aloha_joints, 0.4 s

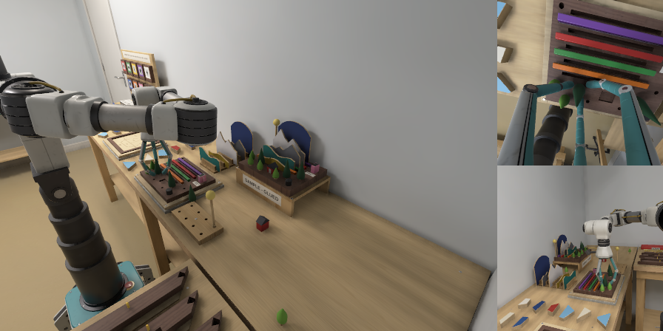R joints 85 46 -90 129 -96 86 11, 324 -89 53, -1 5 -100, -32 -95 -5, 30, tips 0 -21 199, 18 10 200, -19 11 199. Torso joints 378. Base. Camera 31 -996 554, 56 67 -48, 76 -65 -2
[1.479, 0.807, -1.575, 2.253, -1.671, 1.505, 0.198, 0.17, 0.000, -0.021, 0.199, 0.018, 0.010, 0.200, -0.019, 0.011, 0.199, 0.378, 0.000, 0.000, 0.000]

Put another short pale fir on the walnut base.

[1.506, 0.809, -1.552, 2.258, -1.630, 1.526, 0.201, 0.19, 0.000, -0.023, 0.199, 0.020, 0.011, 0.200, -0.020, 0.012, 0.199, 0.378, 0.000, 0.000, 0.000]
